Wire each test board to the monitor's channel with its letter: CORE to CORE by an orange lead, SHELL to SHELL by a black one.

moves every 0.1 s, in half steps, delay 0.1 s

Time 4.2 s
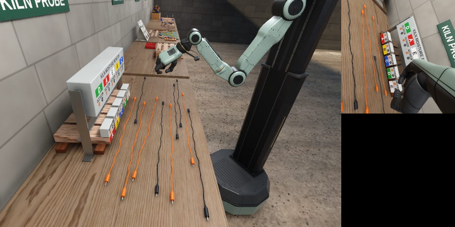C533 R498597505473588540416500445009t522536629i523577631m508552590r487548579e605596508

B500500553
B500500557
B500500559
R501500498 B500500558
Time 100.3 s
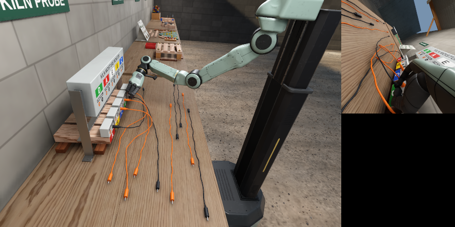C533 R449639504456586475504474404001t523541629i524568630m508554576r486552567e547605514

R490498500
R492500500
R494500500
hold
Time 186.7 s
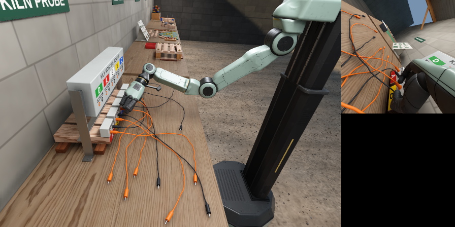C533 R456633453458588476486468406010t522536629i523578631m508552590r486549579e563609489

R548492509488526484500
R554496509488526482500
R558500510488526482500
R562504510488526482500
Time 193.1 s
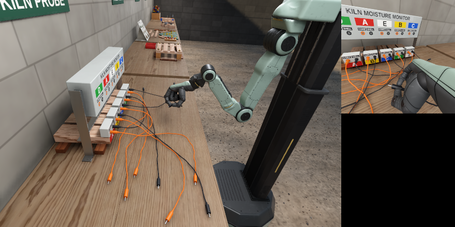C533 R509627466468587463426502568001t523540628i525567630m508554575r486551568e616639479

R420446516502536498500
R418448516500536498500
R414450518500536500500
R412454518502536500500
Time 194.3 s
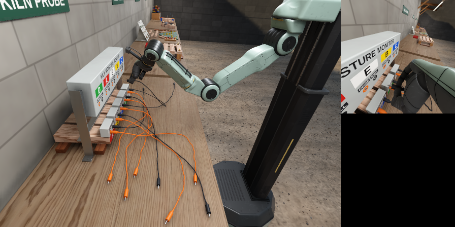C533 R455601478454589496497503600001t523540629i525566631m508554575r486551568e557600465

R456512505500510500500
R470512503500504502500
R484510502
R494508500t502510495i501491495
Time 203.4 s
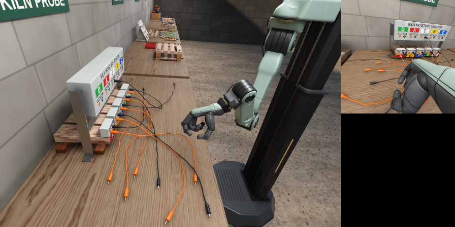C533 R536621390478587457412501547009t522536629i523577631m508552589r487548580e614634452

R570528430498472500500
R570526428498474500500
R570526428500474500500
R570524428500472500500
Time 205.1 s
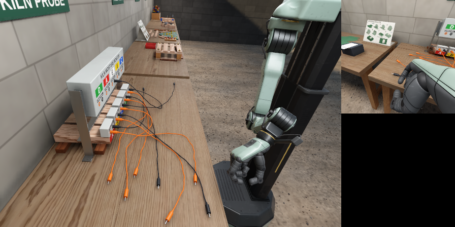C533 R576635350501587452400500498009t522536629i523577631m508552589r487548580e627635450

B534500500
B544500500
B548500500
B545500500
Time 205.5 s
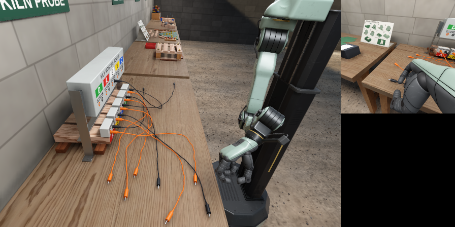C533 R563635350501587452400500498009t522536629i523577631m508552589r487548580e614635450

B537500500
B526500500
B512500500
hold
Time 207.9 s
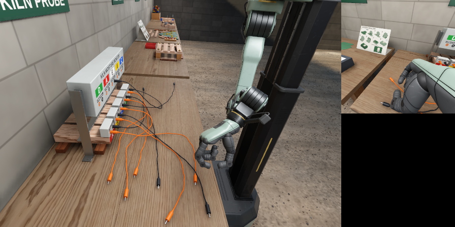C533 R545616350501587451400500498009t522536629i523577631m508552589r487548580e596618449

R500460500e500460500
R500460500e500460500
R500460500e500460500
R500462500e500460502
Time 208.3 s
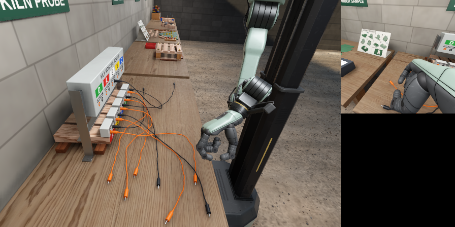C533 R545607350501587451400500498009t522536629i523577631m508552589r487548580e596609449

R500468500e502462506
R500482502e502472508
hold
R500498500
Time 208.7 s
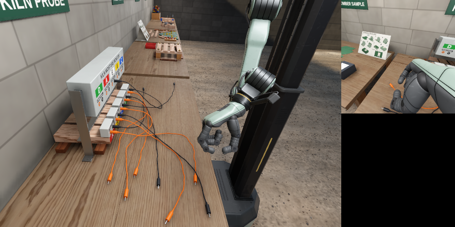C533 R545601350501588452400500498009t522536629i523577631m508552589r487548580e597601450

hold
hold
hold
R500510500
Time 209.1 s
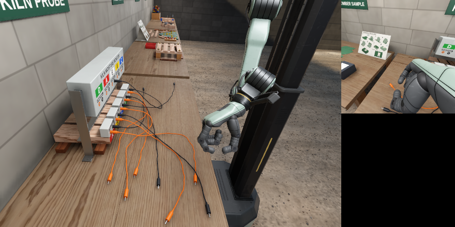C533 R545601350501587452400500498009t522536629i523577631m508552589r487548580e597601450

R500526500
R500550500
R500570500
R500586500
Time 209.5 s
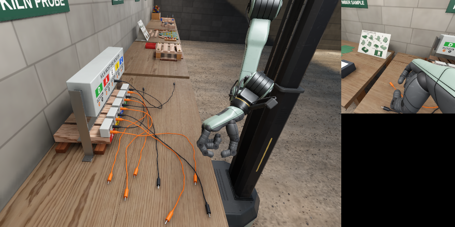C533 R545607350501588452400500498009t522536629i523577631m508552589r487548580e597602453

R500596500
R498600500
R498598500
R500590500
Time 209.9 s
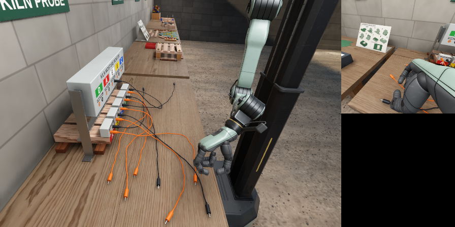C533 R545627349501588452400500498009t522536629i523577631m508552589r487548580e600604460

R500578502
R500554500
R500534500
R500516502
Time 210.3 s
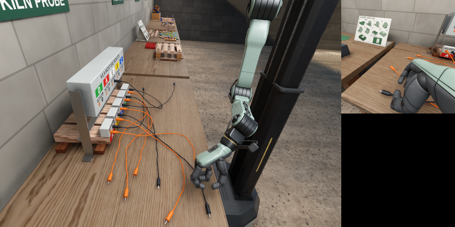C533 R545644349501587452400500498009t522536629i523577631m508552589r487548580e601605463

R500504502
hold
hold
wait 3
R500508490500498500500
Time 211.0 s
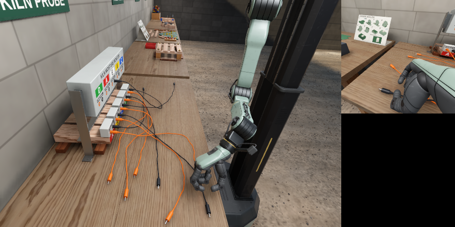C533 R545646349501587451400500498009t522536629i523577631m508552589r487548580e601605463

R501520478
R499532466500496500500
R499540458500496500500
R501540466
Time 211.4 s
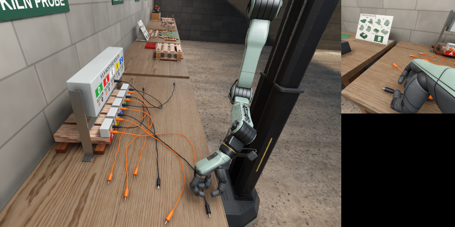C533 R545650345502587451400500496009t522536629i523577631m508552589r487548580e600604460

R501532480500498500500i500498500
R500522494t500504500i501495500
R500514500
Ri501495500
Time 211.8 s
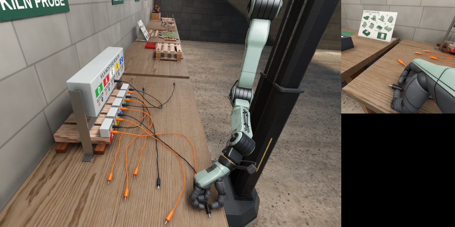C533 R545658340503588452400500494008t522537629i524575631m508552589r487548580e598603455

R500504500i500495500
R500504500t499502500i500495500
Ri500499500
Rt500503498i501496497m500500499r500500499
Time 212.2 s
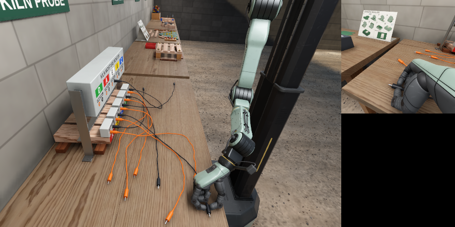C533 R545658340502587452400500495002t523540629i524569631m508552589r487548580e598602455

Rt501508496i502491495m500500496r500500496
Rt501512494i502487493
Ri502489494m500500496r500500496
Rt501512494i502488494m500500496r500500497
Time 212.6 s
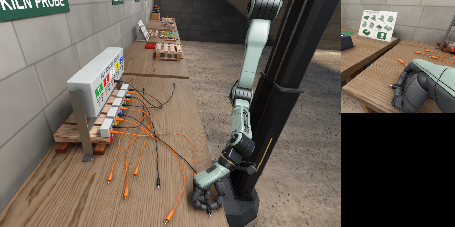C533 R545659340503588452400500495000t523541628i525567630m508552586r487548577e598602455

R500498500t501511495i502489495m500500496r500500497
R500494500i502490495m500500496r500501497
R500480502t501509496i502491496m500500496r500501497
R498466508500504500500t500505498i501495498m500500496r500501497
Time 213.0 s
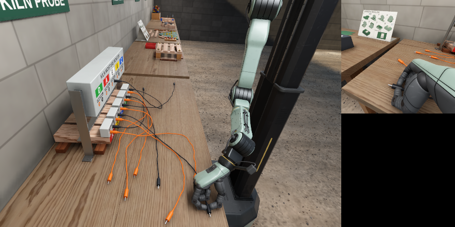C533 R545658340502588452400500495000t523541628i525567630m508552582r487549573e598603455

R492456518500510500500t500504498i500496498m500500496r500501497
R483452530500516500500i500496498m500501497r500501497
R475452545500524500500r500501498
R466456561502530500500t501506498i501494497m500501499r500501498
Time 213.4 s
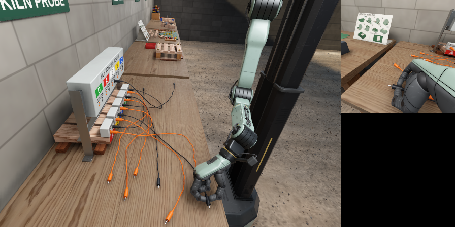C533 R543649344499588452400500502000t522541628i525568631m508553577r486550569e599603457

R460458571502534500500t501507497r500501499
R456456577502534502500t501508497i501492496
R454458581502532502500t501509496i502492495
R452460583502532500500t501510496i502491495
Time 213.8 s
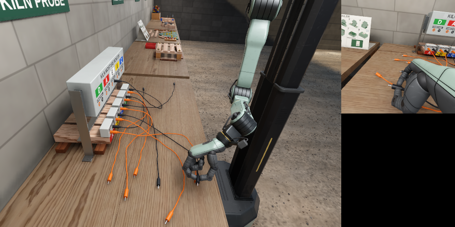C533 R534639359487588454403499525001t522541628i525567631m508554576r486551567e600604462

R450460585502532500500
R450462587502530500500i501490495
R450464587502528500500t501510496
R450464587502526500500
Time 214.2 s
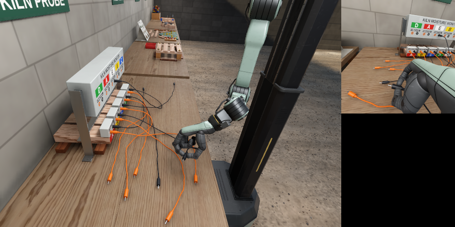C533 R523631378477588458412500547000t522541628i525567630m508554576r486551567e599605466

R450466587502526500500
R450468585502526500500
R450470585502526500500
R450470587502524500500
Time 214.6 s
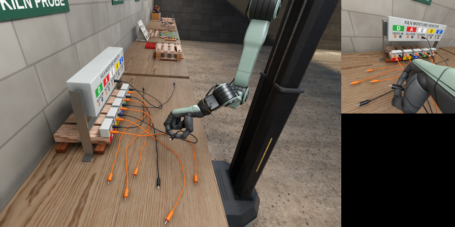C533 R512623397470588464422500563000t522541628i525567631m508554576r486551567e598605469

R452470587502524500500
R452472587502524500500
R450474589502524500500
R450474589502524500500
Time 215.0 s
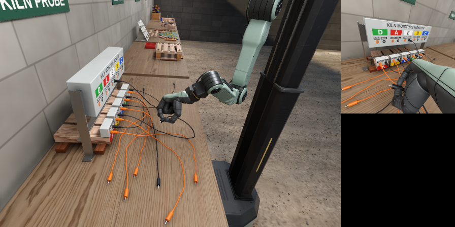C533 R502616416465589470435500576000t522541628i525567631m508554576r486551567e596605470

R450474587502524500500
R450476587500522502500
R450476589500522502500
R452478589502522500500
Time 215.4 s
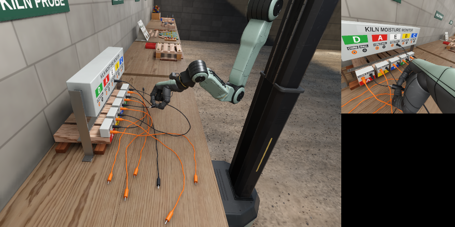C533 R490611435461589476448501586000t522541628i525567631m508554576r486551567e592605470

R452480589502524500500
R450482589500524500500
R450482589500522500500
R448482589500522500500
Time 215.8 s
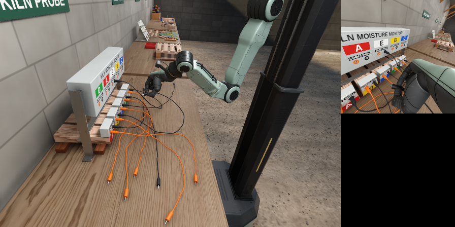C533 R480606455458589482463501593000t522541628i525567631m508554576r486551567e584603471

R448484589500522500500
R448486589500522500500
R448488589500522500500
R448490589502522500500
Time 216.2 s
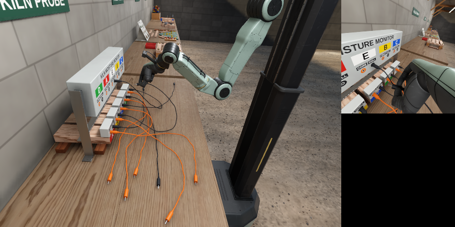C533 R468603475456589488479502598000t522541628i525567631m508554576r486551567e573600472

R448492589502524502500
R448494585500522502500
R448498575500520500500
R448502563500516500500
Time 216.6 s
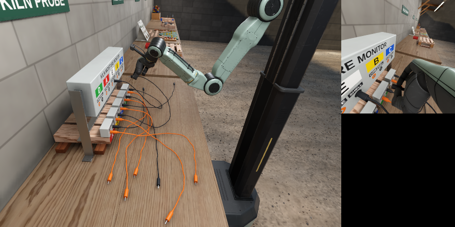C533 R457601495454589495495503600000t522541628i525567631m508554576r486551567e561596476

R455508543500512502500
R463512523
R474510509
R484506502
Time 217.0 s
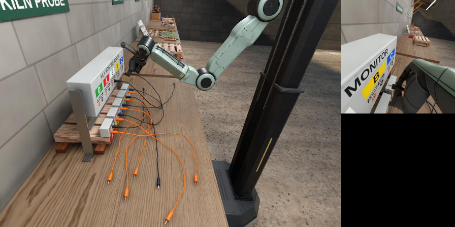C533 R447603505454589499504503600000t522541628i525567631m508554576r486551567e553591479

Rt502509496i502491496
R500502498500502500500t502506498i501494498
Rt502505498i501495498
hold
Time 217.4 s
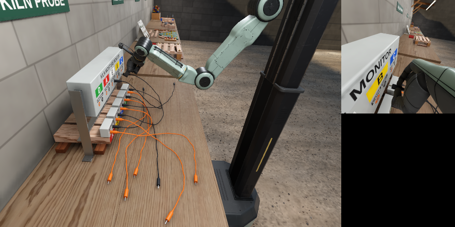C533 R445604506454589500505503600000t523541629i525567631m508554576r486551567e552590479

Rt501505498
hold
hold
hold
R496498500500498500500t500506497i501493496
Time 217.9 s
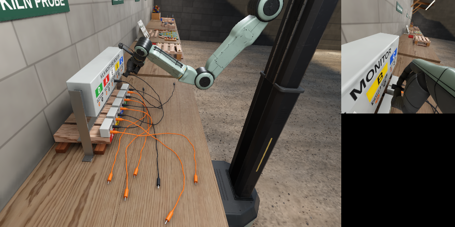C533 R445604506454589500505503600001t523541629i525567631m508554576r486551567e552590479

R492498500502498502500t500507497
R488498502t501507497
R488500500
R488498500
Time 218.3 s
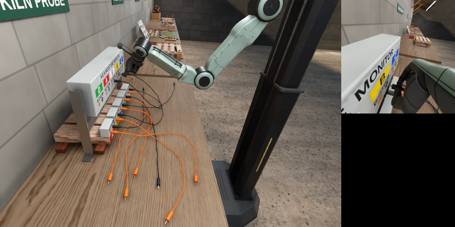C533 R443604506453588500504502600000t523541629i524567631m508554576r486551567e551590479

R488498500
hold
hold
Rt501508497i502492495
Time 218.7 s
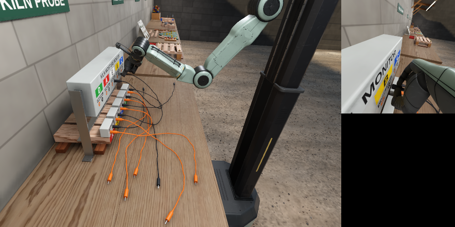C533 R441603506453588500504502600000t523541629i524567631m508554576r486551567e549589479

Rt501507497i501493496
hold
Rt501509496i501491495
Rt501508497i501492496
Rt501511495i502489494
R496500498t502512495
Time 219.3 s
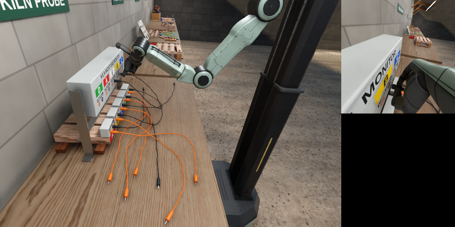C533 R441603506453588500504502600000t523541628i525567631m508554576r486551567e549589479

Ri503488493
Rt502514494i503487492
R496500500t502516492i503484490
Rt502518491i501481488
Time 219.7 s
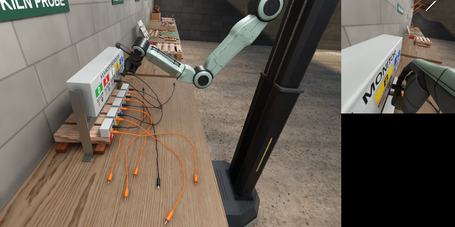C533 R441603506453588500505502600000t523542629i527568631m508554576r486551567e549589479

R494500496t503521489i501479486
R492502498t505523487i504477484
R490502500t506525485i505475482
R488502500
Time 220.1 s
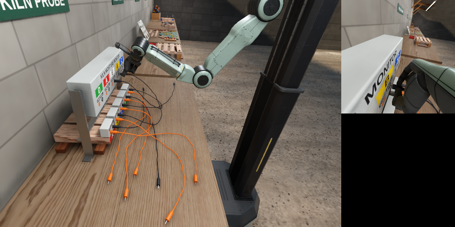C533 R441603506453588500505502600000t521542629i525568631m508554576r486551567e549588479

hold
hold
hold
hold
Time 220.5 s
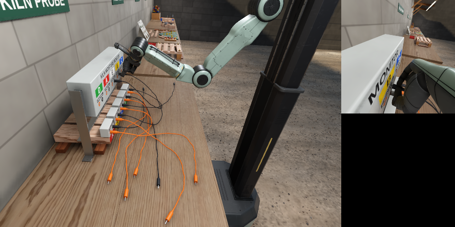C533 R440604505453588500504502600000t522542629i525567631m508554576r486551567e548588479

R494498500t504519490i504481488
Rt501507497i501493496
R492500500t500499500i500500501
R496502500i500501500
R508504498t501499500
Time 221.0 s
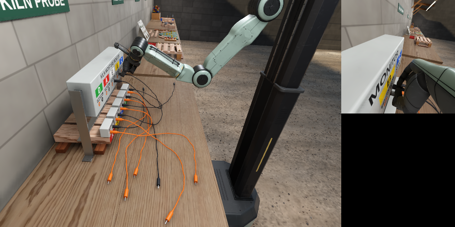C533 R439603506453588500504502600001t521541629i524568632m508554576r486551567e548588479

R522506499t502505499i501495497m500499513r500497512
R530508501t501512495i502487493m500499511r500497510
R528508501t502519490i504481488m500500505r500499505
R518506500t502522487i505479486m500500496r500500497
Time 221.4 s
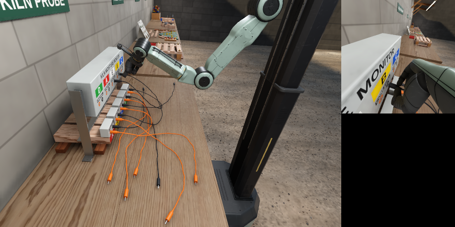C533 R443604505453588500504502600000t523542629i525567631m508552586r487548577e551590479

Ri504481488m500500496
R498498500t503518490i504484490m500500496r500500497
R496496500m500500496r500501497
R492494500t502514493i503487493r500501497
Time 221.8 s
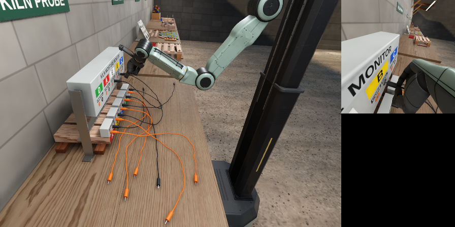C533 R445606506454589500504502600000t522545628i525564629m508553581r487549572e553591479

R486494500t502516491i503485491m500500497r500501497
R484496498t503519490i504483490m500501497r500501497
R482498496t504521488i504481488r500501498
R478500493r500502498
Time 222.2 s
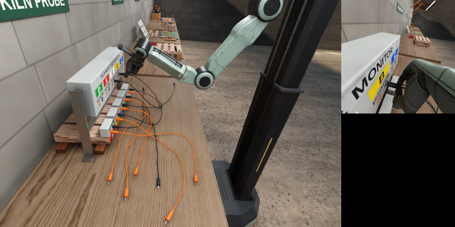C533 R444605506454589500505502600000t521545628i525565630m508553576r487550568e551590479

R476498491
R476500491500498500500
R474498493
R472498493
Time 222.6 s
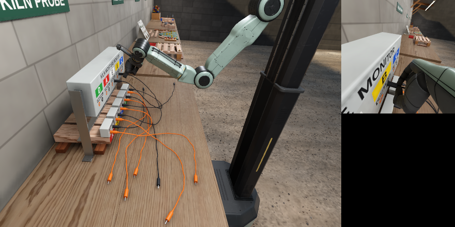C533 R442605505453588500505503600000t520546628i525565630m508554576r486552567e550589479

hold
hold
R480498495t505517490i504483489m500500501r500499501
R486498496t503507496i501494495m500499506r500498505
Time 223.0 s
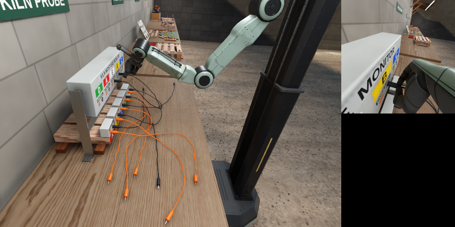C533 R442605505453588500506503600000t520546628i525565630m508554576r486552567e550589479

R494498498t502495501i499507500m500499507r500495509
R500498500t502490502i499511501m500498510r500498508
R502496500t501489502i498511501m500500503r500499507
R504494502i499508501m499500506r500501505
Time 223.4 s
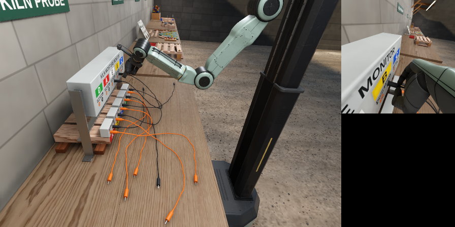C533 R442605505453588500504502600004t522540629i524573630m508552585r487548576e551590479

R506490502t500498500i500502500
R510488498
R518488490500496500500
R529488479500492500500i500499500
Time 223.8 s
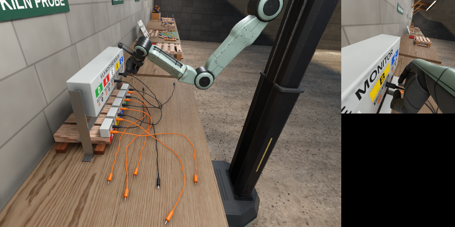C533 R444603505453588499504503600010t522536629i524578630m508552589r487549580e551590479

R541492461500486500500
R551496445500480500500
R560504432500476500500
R562510424500474500500
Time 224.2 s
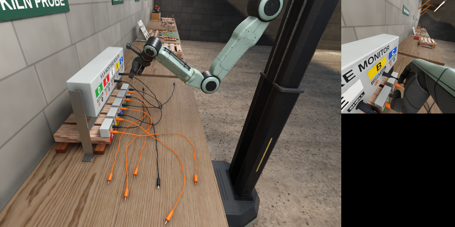C533 R454601495453588494491502600010t522536629i524577630m508552589r487549580e559595477

R562516422500474500500
R562518424500472500500
R562522424498472500500
R562524424498472500500
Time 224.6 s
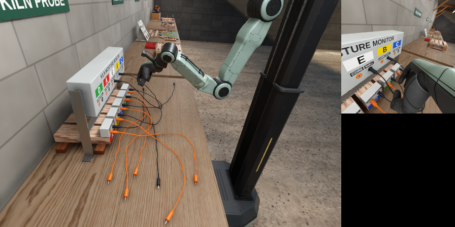C533 R468605477455588485471502596010t522536629i524577630m508552589r487549580e575601475

R562526424500472500500
R564528422500472500500
R562532422498472500500
R562534424498472500500
